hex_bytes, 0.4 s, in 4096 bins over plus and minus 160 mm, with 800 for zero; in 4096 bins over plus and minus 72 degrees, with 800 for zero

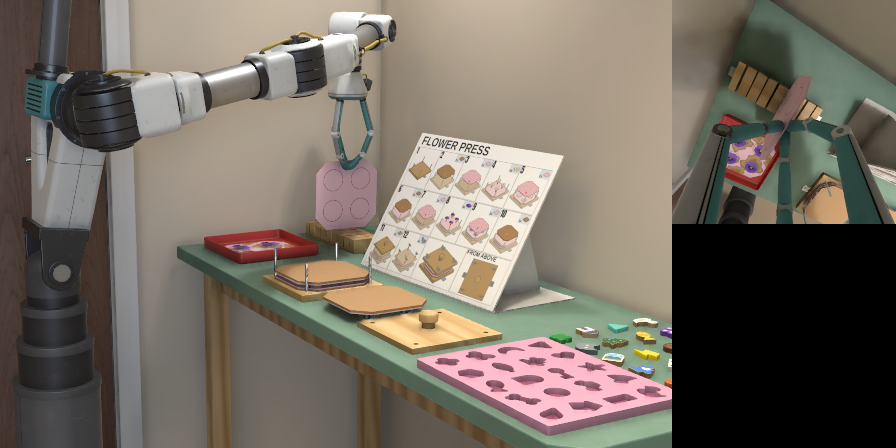R 26 337 2400, 0 100 0, 47 0 -88, 0, tips 0 -6 199, 5 4 199, -4 4 199. Base. Camera 518, 0 19 98, 100 0 0

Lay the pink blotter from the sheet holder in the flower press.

7F2807761800800800F11800800800800800800800800800800800800
